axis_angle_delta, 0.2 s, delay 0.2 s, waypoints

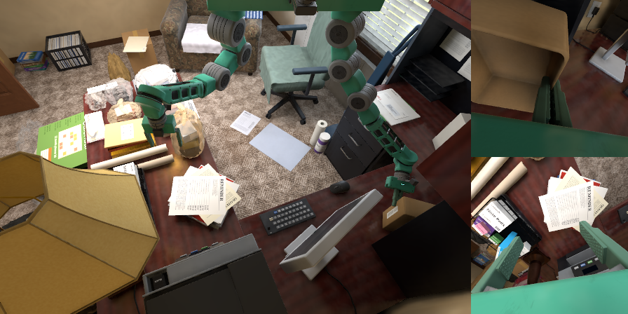R 361 -482 419, 0 0 -100, 0 100 0, 104. L 522 550 122, 85 -30 -43, -33 -94 0, 3. Base. Camera 988 -213 1240, -56 1 -83, 1 100 1

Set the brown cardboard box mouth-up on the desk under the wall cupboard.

left position: -0.5 0.1 2.6; rotation: 0.67 0.67 -0.33 5.8; gripper: 0.0
base: 0.0 0.0 0.0
